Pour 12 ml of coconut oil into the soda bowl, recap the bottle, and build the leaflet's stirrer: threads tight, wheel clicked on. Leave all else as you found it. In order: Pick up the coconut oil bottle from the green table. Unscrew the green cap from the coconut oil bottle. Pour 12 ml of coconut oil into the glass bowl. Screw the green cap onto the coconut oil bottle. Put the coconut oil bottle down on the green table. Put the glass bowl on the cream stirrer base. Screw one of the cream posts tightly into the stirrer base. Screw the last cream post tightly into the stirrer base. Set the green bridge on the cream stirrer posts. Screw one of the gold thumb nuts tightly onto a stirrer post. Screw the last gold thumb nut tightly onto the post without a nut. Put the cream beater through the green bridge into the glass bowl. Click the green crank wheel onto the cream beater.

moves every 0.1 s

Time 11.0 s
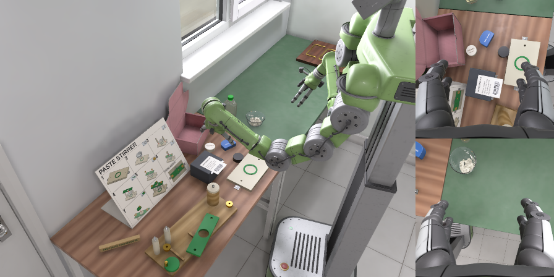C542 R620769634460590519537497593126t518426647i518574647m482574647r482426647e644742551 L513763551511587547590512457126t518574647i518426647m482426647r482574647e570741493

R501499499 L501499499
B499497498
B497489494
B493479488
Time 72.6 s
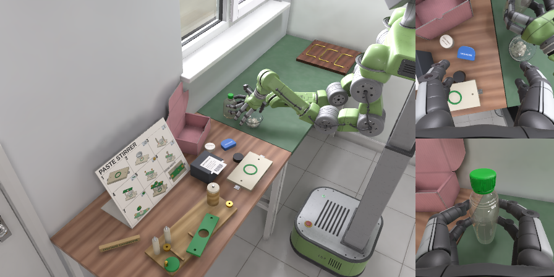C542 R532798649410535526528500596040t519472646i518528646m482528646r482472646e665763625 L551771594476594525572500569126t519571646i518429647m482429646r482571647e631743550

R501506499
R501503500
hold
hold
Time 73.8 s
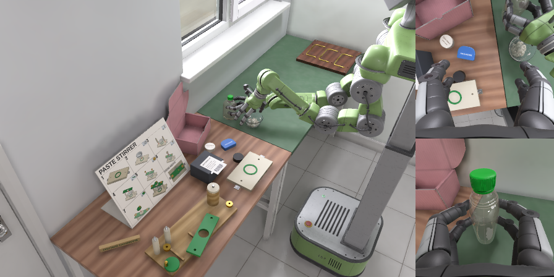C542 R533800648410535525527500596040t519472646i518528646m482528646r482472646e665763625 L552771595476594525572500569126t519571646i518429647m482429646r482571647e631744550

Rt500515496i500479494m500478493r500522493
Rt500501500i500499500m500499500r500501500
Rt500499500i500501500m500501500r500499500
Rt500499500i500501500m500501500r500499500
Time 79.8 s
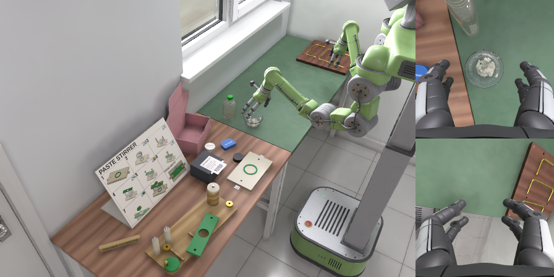C542 R689772727493594533528470591066t519459647i518541647m482541647r482459646e705758645 L564791633476594524572500569126t519571646i518429647m482429646r482571647e631750563

hold
hold
R500499499
L500499499
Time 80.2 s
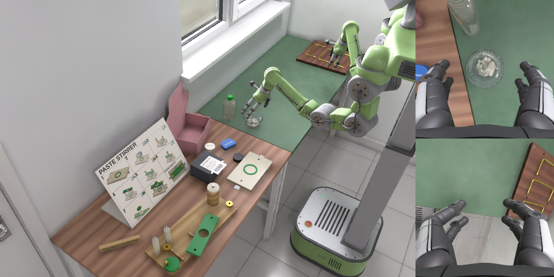C542 R688772727493594533528470591066t519459647i518541647m482541647r482459646e705758645 L564791633476594524572500569126t519571646i518429647m482429646r482571647e631750563

L500500499
L500503499
L500508499
L500516499500499500500
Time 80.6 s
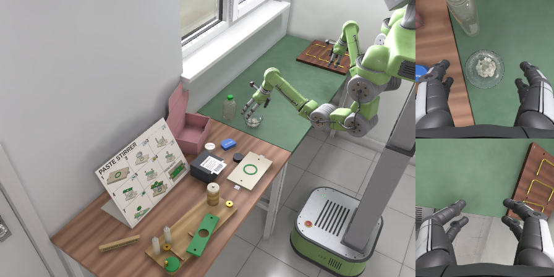C542 R688772727493594533528470591066t519459647i518541647m482541647r482459646e705758645 L564792633476594524572500569126t519571646i518429647m482429646r482571647e631751563

L501522498
L501525498
L500525499501500500500
L500522499
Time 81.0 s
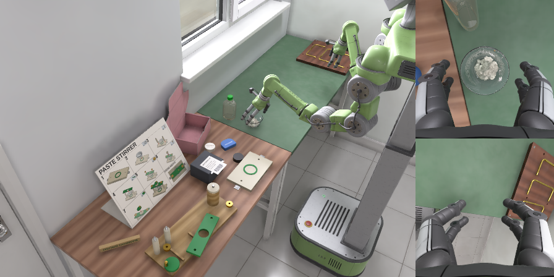C542 R688772727493594533528470591066t519459647i518541647m482541647r482459646e705758645 L564801633476594524572500570126t519571646i518429647m482429646r482571647e632754562

L500518499
L500512499
L501507499
hold
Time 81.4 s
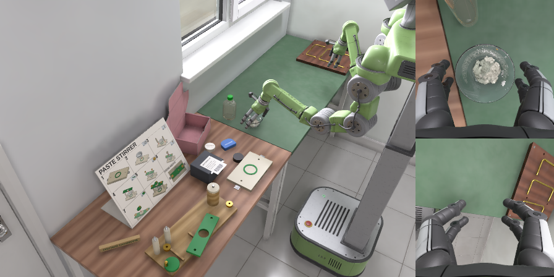C542 R688772727493594533528470591066t519459647i518541647m482541647r482459646e705758645 L564808633476594525572500570126t519571646i518429647m482429646r482571647e632756562

hold
L500499499
Lt500493500i500505499m500506500r500495499
Lt500488500i500510499m500512500r500490499
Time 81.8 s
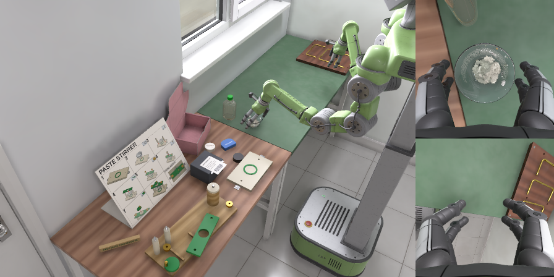C542 R688772727493594533528470591066t519459647i518541647m482541647r482459646e705758645 L564808633476594525572500570124t519570646i518430647m482430647r482570647e632756562

Lt500488500i500511500m500512500r500489500
Lt500491500i500512500m500511500r500488500
Lt500495500i500512500m500512500r500488500
Lt500496500i500512500m500512500r500488500
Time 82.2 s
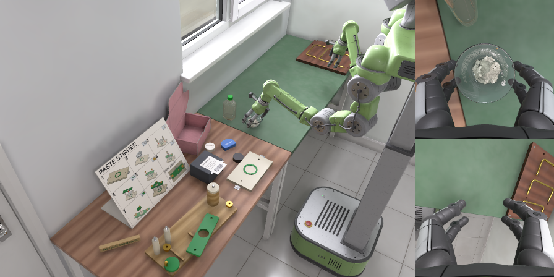C542 R688772727493594533528470591066t519459647i518541647m482541647r482459646e705758645 L564808633476594525572500570099t519557647i518442647m482443647r482557647e632756562

Lt500495500i500499500m500512500r500488500
Lt500502501i500504501m500502501r500497501
Lt500496502i500513501m500509501r500491501
Lt500490502i500525500m500518500r500484500
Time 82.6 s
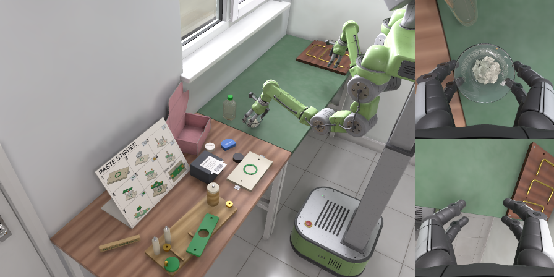C542 R688772727493594533528470591066t519459647i518541647m482541647r482459646e705758645 L564808633476594525572500570096t519558647i518446647m482451647r482549647e632756562

Lt500487501i500522500m500518499r500482499
Li500519500m500515499
Lr500482499
hold
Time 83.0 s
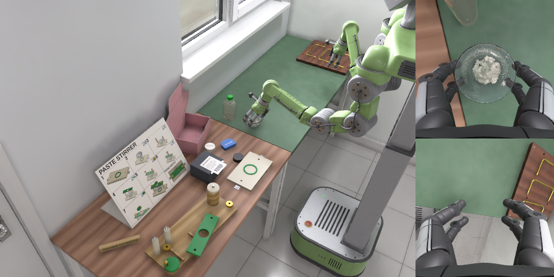C542 R688772727493594533528470591066t519459647i518541647m482541647r482459646e705758645 L564808633476594525572500570093t519558647i518448647m482453647r482549647e632756562

Lm500515499
L500498499
L500496499
L500492499
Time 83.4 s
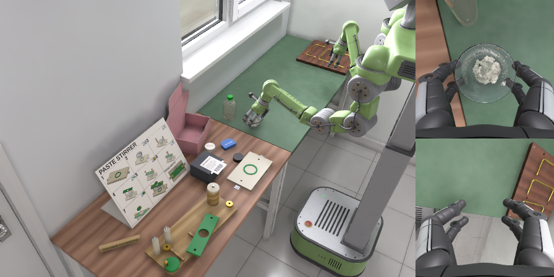C542 R688772727493594533528470591066t519459647i518541647m482541647r482459646e705758645 L564808633476594524572500570093t519558647i518448647m482453647r482549647e632756562

L501486499
L501483499
L500481499
L500484499
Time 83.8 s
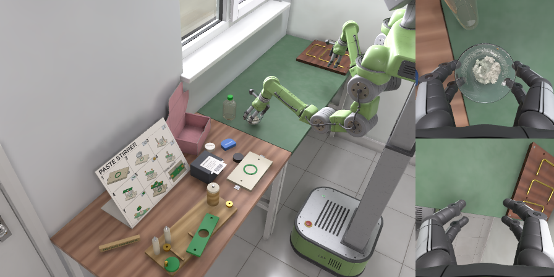C542 R688772727493594533528470591066t519459647i518541647m482541647r482459646e705758645 L564802633476594525572500570093t519558647i518448647m482453647r482549647e632754562

L500488499
L501494499
hold
hold
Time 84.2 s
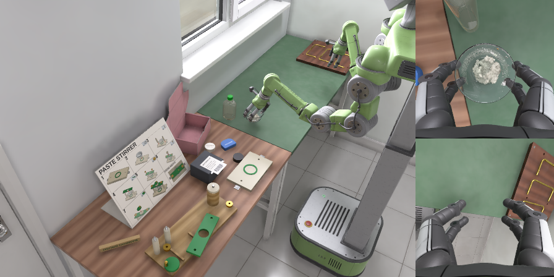C542 R688772727493594533528470591066t519459647i518541647m482541647r482459646e705758645 L564799633476594525572500570093t519558647i518448647m482453647r482549647e632753562

hold
R501497499e500499501 L500496499e500495500
R501491499e500493501 L500490499e500489500
R500482499e499485501 L500482499e500483500
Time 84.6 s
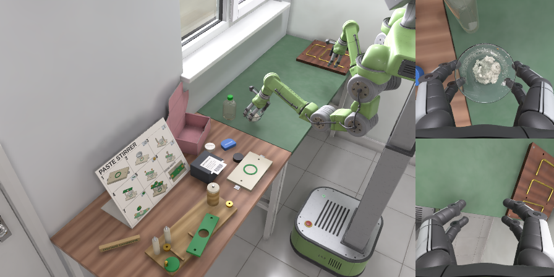C542 R688771727493594533528470591066t519459647i518541647m482541647r482459646e705757645 L564798633476594525572500570093t519558647i518448647m482453647r482549647e632751562

R500475498e499478502 L501476498e499480501
R500473498e499476502 L501473498e499478501
R501476498e500477501 L500475498e499477501
R501477499e500478500 L500477499e499477501
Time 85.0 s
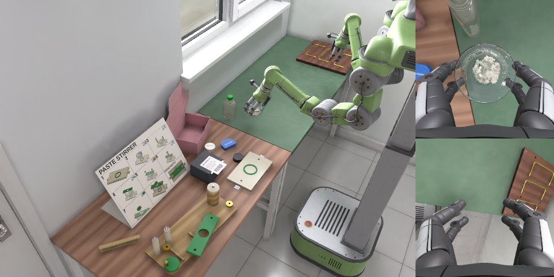C542 R688761727493594533528470591066t519459647i518541647m482541647r482459646e705748645 L564788633476594525572500570093t519558647i518448647m482453647r482549647e632743563

R501477499e500478500 L500477499e500477501
R500479499e500479500 L501478499e500478500
R500485498e500483498 L501484499e500480500
hold
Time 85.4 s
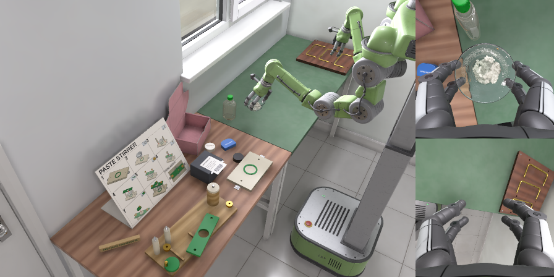C542 R688753727493594533528470591066t519459647i518541647m482541647r482459646e705740645 L564780633476594525572500570093t519558647i518448647m482453647r482549647e632734562

R501497499
hold
R500498499
hold
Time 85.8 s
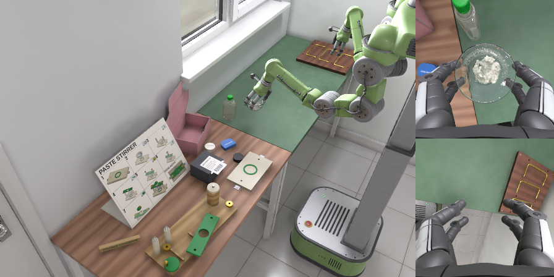C542 R688752727493594533528470591066t519459647i518541647m482541647r482459646e705739645 L564780633476594525572500570093t519558647i518448647m482453647r482549647e632733562

hold
B500505500
B499512500
B498522500
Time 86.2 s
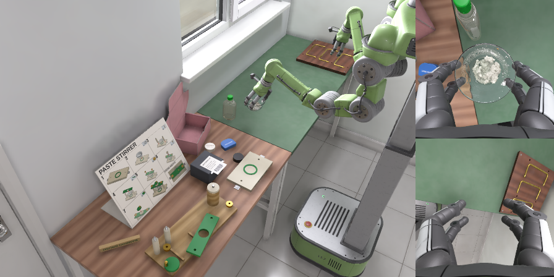C542 R688753726493594533528470591066t519459647i518541647m482541647r482459646e704739643 L563779632476594524572500570093t519558647i518448647m482453647r482549647e631733561

B498530500
B498538500
B497546500
B497552500
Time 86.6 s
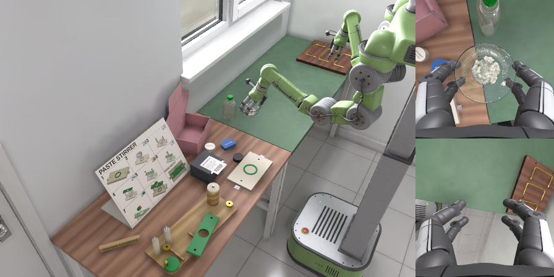C542 R680752712493594533528470591066t519459647i518541647m482541647r482459646e696739630 L556780618476594524572500570093t519558647i518448647m482453647r482549647e623733548

B496558500
B496562500
B496567500
B496570500
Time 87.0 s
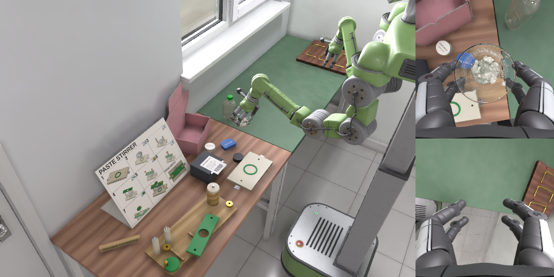C542 R667752691493594533528470591066t519459647i518541647m482541647r482459646e684739608 L543779597476594524572500570093t519558647i518448647m482453647r482549647e611733526

B495572500
B495573500
B496572500
B496571500
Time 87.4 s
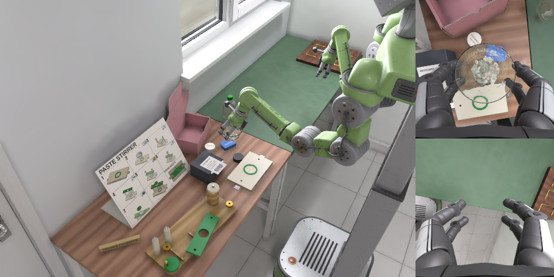C542 R652752664493594534528470591066t519459647i518541647m482541647r482459646e668739582 L528779570476594525572500570093t519558647i518448647m482453647r482549647e595733500

B495569500
B495566500
B496561500
B497556500
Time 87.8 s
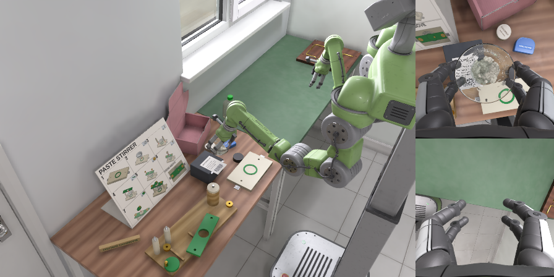C542 R638752640494594534528469591066t519459647i518541647m482541647r482459646e655739559 L514780546476594525572500570093t519558647i518448647m482453647r482549647e582733477

B497550500
B497543500
B498536500
B498528500
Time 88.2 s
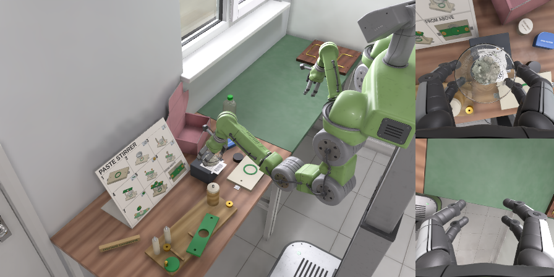C542 R628752624494594534528469591066t519459647i518541647m482541647r482459646e645739543 L504780530477594525572500570093t519558647i518448647m482453647r482549647e572733460

B499519500
B499510500
hold
hold
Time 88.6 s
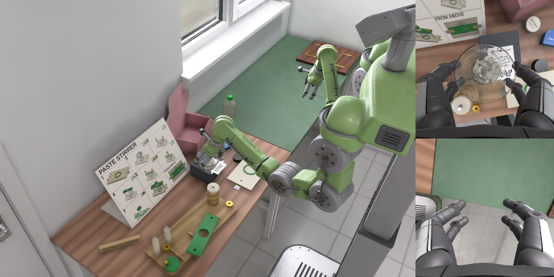C542 R626752619494594534528469591066t519459647i518541647m482541647r482459646e643739538 L501780525477594525572499570093t519558647i518448647m482453647r482549647e570733456

hold
hold
hold
hold
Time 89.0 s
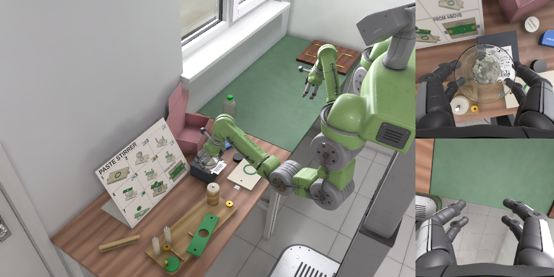C542 R626752621493594533528470591066t519459647i518541647m482541647r482459646e643739538 L502779527476594524572500570093t519558647i518448647m482453647r482549647e570733456

L505499498500501500500
L513500499500503500500
L524502500500506500500
L534503499500508500500t499487501i501519500m501515499r501482499
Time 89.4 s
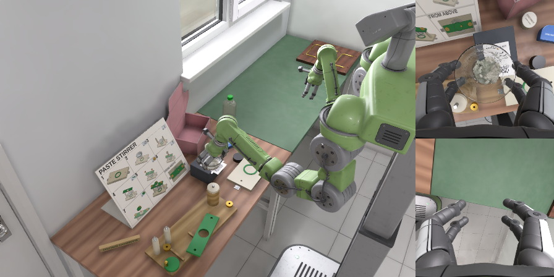C542 R626752620493594533528470591066t519459647i518541647m482541647r482459646e643739538 L505780526477594525574500568093t519558647i518448647m482453647r482549647e572734454

L543505498500510500500
L549506497500512500500
L550510495500513499500
L549514495500513499500
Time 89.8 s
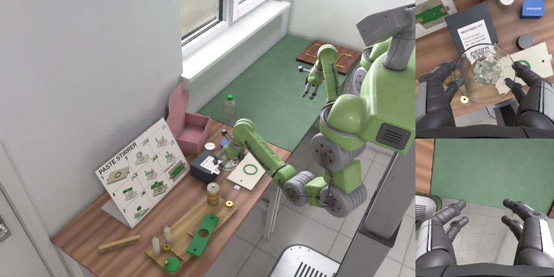C542 R626752620493594533528470591066t519459647i518541647m482541647r482459646e643739538 L526783525482594528584500554093t518558647i518448647m482453647r482549647e582737446

L546519495500513499500
L543522495500512500500
L536521496501510500500
L527518497501508500500
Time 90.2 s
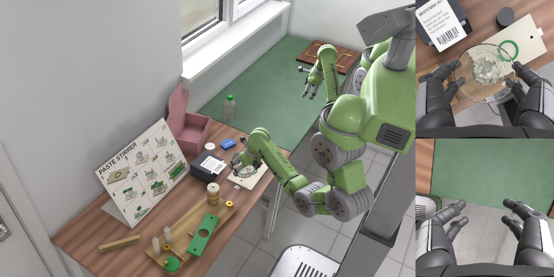C542 R626752620493594533528470591066t519459647i518541647m482541647r482459646e643739538 L543792524486594531592501539093t518558647i518448647m482453647r482549647e590740437

L517512498501506499500
L509507498
L504502499
L502500499500501500500
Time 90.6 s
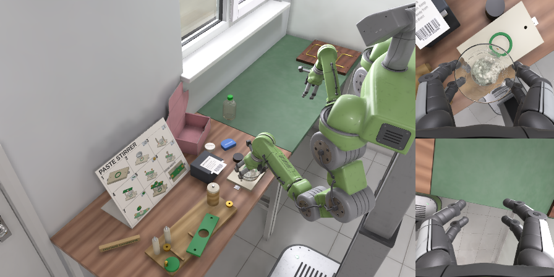C542 R626752620493594533528470591066t519459647i518541647m482541647r482459646e643739538 L548796524489594532594500534093t518558647i518448647m482453647r482549647e591741435

L501499499
hold
hold
hold
